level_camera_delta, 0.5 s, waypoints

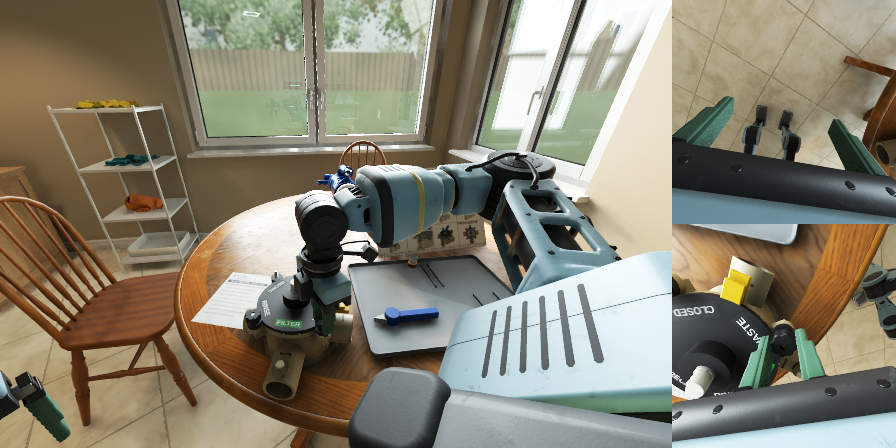R -23 376 347, 0 100 0, 50 0 -86, 27. L -350 341 108, 0 100 0, 56 0 83, 110. Base. Head -56 27. Camera 1269, 0 45 89, 100 0 0

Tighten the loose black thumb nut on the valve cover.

R500500501500487500515 L500500500 B500500500 E500499
